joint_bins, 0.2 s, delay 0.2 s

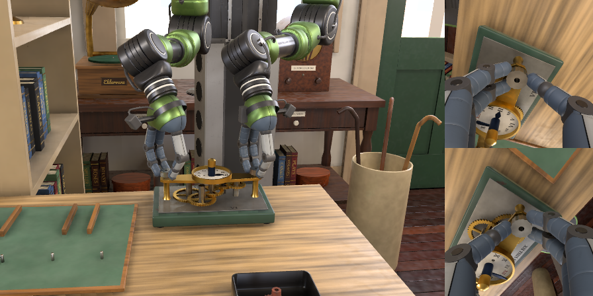R joints 32 -12 107 34 -74 120, 401 -354 94, -2 0 -100, -91 -42 2, 16, tips 0 -16 145, 12 17 147, -12 17 147. L joints -54 19 71 -35 -70 -116, 444 -177 95, -2 0 -100, 100 7 -2, 16, tips 0 17 145, 12 -17 147, -12 -16 146. Torso joints 817. Base. Camera 1265 -559 441, -89 33 -32, 34 94 2

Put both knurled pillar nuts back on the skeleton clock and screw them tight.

124 127 129 111 133 157 27 128 122 130 128 134 130 128 136 130 131 127 129 145 133 100 5 128 133 130 128 123 130 128 124 130 128 128 128 128
